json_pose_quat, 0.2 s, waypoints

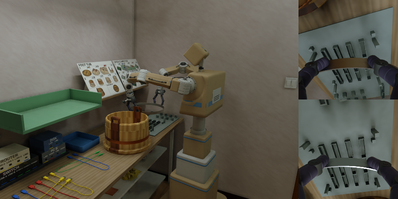R 470 -115 180, 2 12 -99, -99 14 -1, 60, tips 0 -39 146, 0 38 147. L 513 210 179, -2 -26 -97, 99 -13 1, 61, tips 0 39 146, 0 -38 147. Base. Camera -599 1608 716, 55 -80 -24, -82 -57 2
{"right": {"position": [0.470, -0.115, 0.180], "rotation": [0.050, -0.653, 0.755, 0.040], "gripper": 0.060, "thumb": [0.000, -0.039, 0.146], "index": [0.000, 0.038, 0.147]}, "left": {"position": [0.513, 0.210, 0.179], "rotation": [0.090, 0.746, 0.652, -0.095], "gripper": 0.061, "thumb": [0.000, 0.039, 0.146], "index": [0.000, -0.038, 0.147]}, "base": [0.000, 0.000, 0.000]}

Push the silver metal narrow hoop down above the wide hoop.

{"right": {"position": [0.474, -0.105, 0.247], "rotation": [0.068, -0.658, 0.748, 0.059], "gripper": 0.059, "index": [0.000, 0.037, 0.147]}, "left": {"position": [0.510, 0.205, 0.247], "rotation": [0.096, 0.742, 0.655, -0.106], "gripper": 0.060, "thumb": [0.000, 0.039, 0.147]}}
